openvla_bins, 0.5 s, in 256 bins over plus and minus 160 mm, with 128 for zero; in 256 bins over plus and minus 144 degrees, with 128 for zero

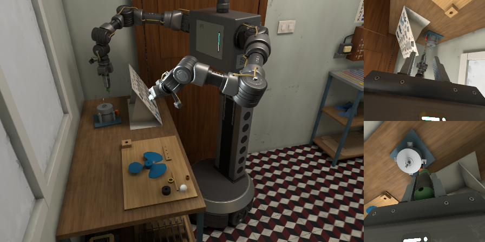R -446 -222 1576, 1 85 52, 11 -52 85, 33. L -117 -110 1183, -44 20 88, -82 30 -48, 40. Base. Camera 842, -2 -86 -52

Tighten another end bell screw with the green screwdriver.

127 129 127 129 177 158 46 128 128 128 128 128 128 94 128 128 128
